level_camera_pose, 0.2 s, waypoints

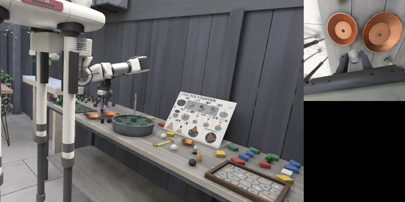R -313 346 1521, -1 100 1, 46 0 89, 34. Base. Camera 446, 2 17 98, 99 -11 0
R422586630499600501546500589034 B500500500

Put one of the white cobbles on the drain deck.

R430585619500600500538500593024
